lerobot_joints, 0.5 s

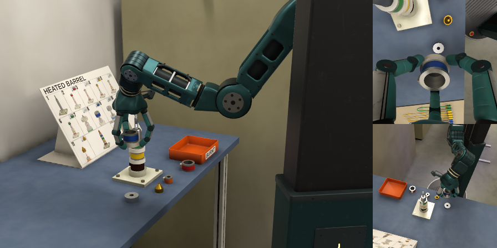R joints -75 26 88 -33 -90 -129, 260 441 175, 0 0 -100, -96 -29 0, 44, tips 0 -30 152, 26 15 152, -26 15 152. Torso joints 840. Base. Camera -1011 436 652, 94 -11 -32, -12 -99 0
{"j1.pos": -75.0, "j2.pos": 26.1, "j3.pos": 87.5, "j4.pos": -33.3, "j5.pos": -89.9, "j6.pos": -129.1, "grip.pos": 30, "thumb_x.pos": 0.0, "thumb_y.pos": -30.2, "thumb_z.pos": 151.8, "index_x.pos": 26.5, "index_y.pos": 15.3, "index_z.pos": 151.8, "middle_x.pos": -26.3, "middle_y.pos": 15.2, "middle_z.pos": 152.0, "t1.pos": 839.7, "forward.pos": 0.0, "left.pos": 0.0, "turn_left.pos": 0.0}

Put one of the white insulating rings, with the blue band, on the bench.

{"j1.pos": -77.4, "j2.pos": 22.7, "j3.pos": 65.3, "j4.pos": -33.7, "j5.pos": -64.9, "j6.pos": -120.3, "grip.pos": 20, "thumb_x.pos": 0.0, "thumb_y.pos": -20.3, "thumb_z.pos": 148.5, "index_x.pos": 12.6, "index_y.pos": 7.0, "index_z.pos": 146.7, "middle_x.pos": -12.1, "middle_y.pos": 6.6, "middle_z.pos": 146.7, "t1.pos": 839.8, "forward.pos": 0.1, "left.pos": 0.0, "turn_left.pos": 0.0}
